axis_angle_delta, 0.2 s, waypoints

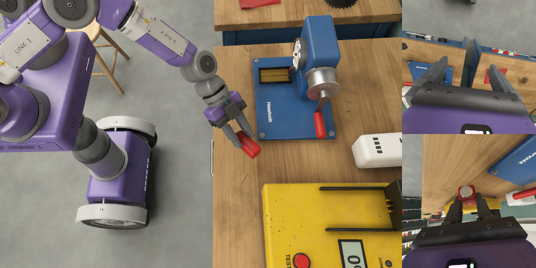R 624 -167 958, 47 -53 -71, 75 67 0, 34. L 485 238 1161, 0 0 -100, 0 100 0, 94. Camera 593 -517 1698, -10 44 -89, 99 2 -10

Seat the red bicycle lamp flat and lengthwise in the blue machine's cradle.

right position: 1.7 4.8 -0.1; rotation: 0.00 0.00 1.00 9.5; gripper: 2.4
left position: 0.0 0.0 0.0
